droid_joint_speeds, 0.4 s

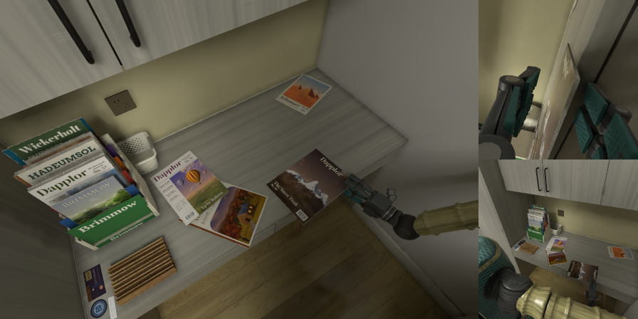R joints 59 76 58 107 95 -63 66, 591 -467 10, 96 26 0, 0 0 -100, 52. Torso joints 724. Base. Camera 340 66 909, 52 -20 -83, -46 -89 -7

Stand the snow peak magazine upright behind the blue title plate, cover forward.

[0.00, 0.00, 0.00, 0.00, -0.01, 0.00, 0.01, 0.89, 0.000, 0.000, 0.000, 0.000]
